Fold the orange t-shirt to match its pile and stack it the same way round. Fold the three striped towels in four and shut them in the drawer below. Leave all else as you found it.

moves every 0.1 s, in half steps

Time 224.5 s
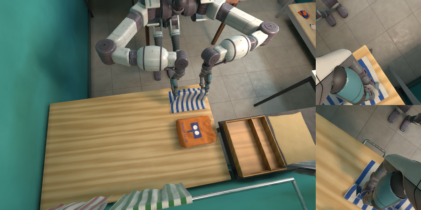C572 R540730350513557419491582557000t521549654i531565656m506564654e431679393 L595730359513557419509418444000t521453654i532436655m505441654e684678437

R496536526 L496538526
R496538526e493512503 L498536524
R496538524 L496538524
R497538522 L497538522
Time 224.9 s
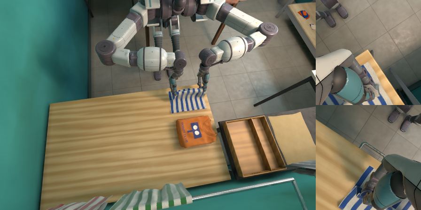C572 R540738355513557419491582556000t521549654i531565656m506563654e430682394 L594737364513557419509418444000t521453654i532436655m505441654e685681438

R497538520 L497540522
R497538520 L497540520
R497540518 L497538518
R496534514 L498534514
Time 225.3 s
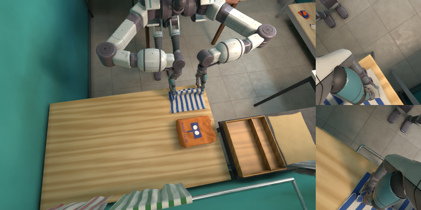C572 R539746359513557419491582556000t521549654i531565656m506563654e429686394 L593745368513557419509418443000t521453654i532436655m505441654e686685438

R496524510 L498524510
R499512506 L499512506
hold
R500500500
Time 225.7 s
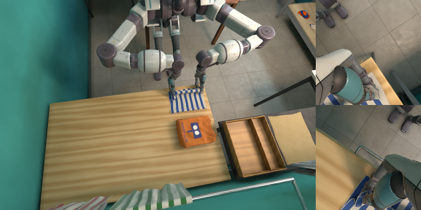C572 R539749361513557419491582557000t521549654i531565656m506563654e429688394 L593749369513557419509418443000t521453654i532436655m505441654e686687438

hold
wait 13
R500498502 L500498502
R499494504t502515495i498490496m500499499 L499496504t501484494i497510496m501500499
R499492506t501501498i499502499m500508501 L501492504t501497497i498495500m500490500
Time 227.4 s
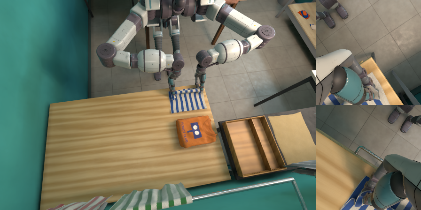C572 R539748361513557419491582557000t520549654i530566656m506564654e429688394 L593748370513557419509418443000t521454654i531436655m506440654e686687438

R499492506t501489499i499514500m500515500 L501492504t500509499i499486500m500483501
R499494506t501485500i500512499m500516501 L499494506t501511499i500482501m500486500
R499496506t501485500i500514499 L499498508t501513500i500483499m500486500
R499498508t500493500i500507499 L498498510t500507500i500492499m500492500
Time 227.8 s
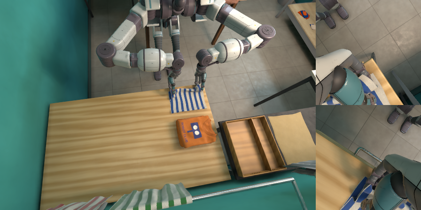C572 R538747362513557419491582557025t521535653i530580654m506581655e429687395 L593747371513557419509418443024t521465653i530419655m506422654e686686439

R498498512i500503500m500501500 L498498512t500502500
R498500514 L498498514
R498500516 L498498516e502492502
R497500518t500501500 L497500518
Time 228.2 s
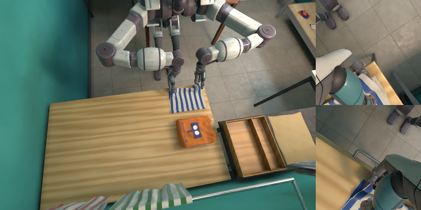C572 R538747365513557419491582557027t521534653i530581654m506581655e428687395 L592747374513557419509418443027t521465653i530418655m506419654e687686439

R497500522e498492502 L497500520
R496500524 L496500524
R496498524 L496496524
R496494524 L496494524
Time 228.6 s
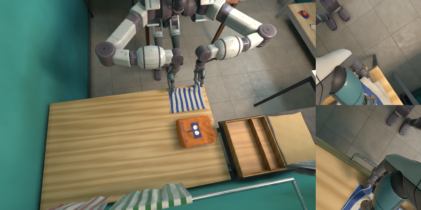C572 R537747370513557419491582556026t521535653i530581654m506581655e427686395 L592746378513557419509418443027t521465653i530418655m506419654e687686440

R496492524 L496494524
R497490522 L497490522
R497488518 L497488518
L498492512
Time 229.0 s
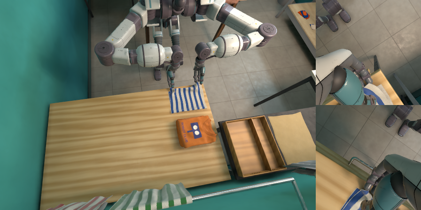C572 R536744374513557419491582556026t521535653i530581654m506581655e427686396 L591744383513557419509418444027t521465653i530418655m506419654e688685441

R499496504 L499498504
hold
hold
hold
hold
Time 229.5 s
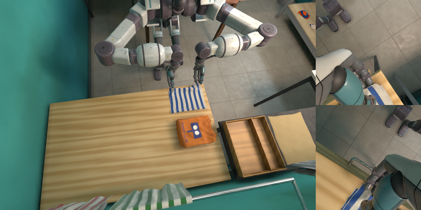C572 R536744374513557419491582557026t521535653i530581654m506581655e427685396 L591744383513557419509418443027t521465653i530418655m506419654e688685441

R497498495502500500500
R493498491504500501500
R490498484508500501500
R488498484510500502500
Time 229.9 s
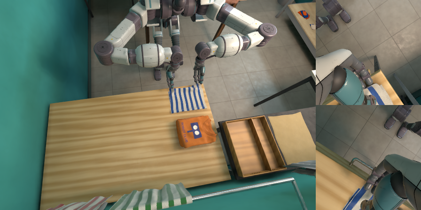C572 R535744372513560421491580560026t521535653i530581654m506581655e426685396 L591744383513557419509418443027t521465653i530418655m506419654e688685441

R487496482510500502500
R487498482508500501500
R490498484508500501500
R492500485510500502500
